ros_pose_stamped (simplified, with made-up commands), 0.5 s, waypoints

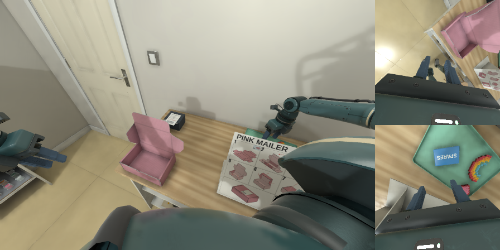R 322 -605 944, 6 1 -100, -13 -99 -2, 63. L 458 238 1096, 15 -30 -94, -17 -95 27, 36. Base. Head -25 42. Camera 105 -35 1424, 67 -31 -67, -42 -91 0
right_pose: {position: {x: 0.3218, y: -0.6049, z: 0.9437}, orientation: {x: -0.997, y: 0.067, z: -0.030, w: 0.006}}
right_gripper: {position: 0.0626}
left_pose: {position: {x: 0.4582, y: 0.2382, z: 1.0964}, orientation: {x: 0.983, y: -0.073, z: 0.089, w: 0.146}}
left_gripper: {position: 0.0360}
base: {forward: 0.0000, left: 0.0000, turn_left: 0.000}
head: {pan: -0.437, tilt: 0.732}

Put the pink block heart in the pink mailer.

right_pose: {position: {x: 0.2238, y: -0.6930, z: 0.8445}, orientation: {x: -0.996, y: 0.082, z: -0.022, w: 0.006}}
base: {forward: 0.0000, left: 0.0002, turn_left: 0.000}
